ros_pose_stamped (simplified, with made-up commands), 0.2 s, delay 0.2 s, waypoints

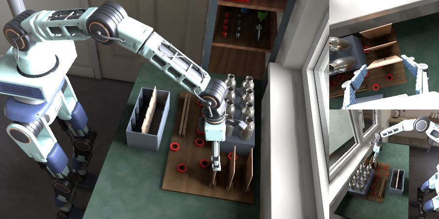R 722 -140 161, 18 1 -98, 6 -100 0, 113. Base. Camera 669 -811 1101, -13 65 -75, 98 21 1
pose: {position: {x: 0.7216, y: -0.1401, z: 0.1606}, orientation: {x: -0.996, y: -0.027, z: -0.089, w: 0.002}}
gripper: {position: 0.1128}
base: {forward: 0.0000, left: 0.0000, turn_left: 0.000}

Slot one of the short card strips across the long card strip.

pose: {position: {x: 0.6820, y: -0.1238, z: 0.2301}, orientation: {x: -0.988, y: -0.128, z: -0.086, w: 0.009}}
gripper: {position: 0.1051}
base: {forward: -0.0001, left: -0.0002, turn_left: 0.000}
